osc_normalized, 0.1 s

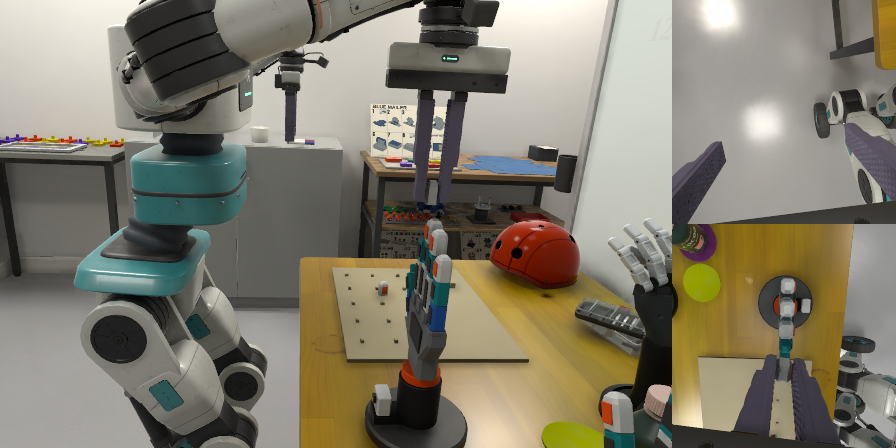R 418 -412 306, 0 2 -100, -100 10 0, 17. L 220 380 275, 0 0 -100, 0 -100 0, 128. Base. Camera 265 -973 432, 7 95 -29, 100 -5 5

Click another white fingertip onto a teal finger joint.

[0.000, -0.014, -0.044, -0.005, -0.001, 0.039, 1.00, 0.000, 0.000, 0.000, 0.000, 0.000, 0.000, -1.00, 0.000, 0.000, 0.000]
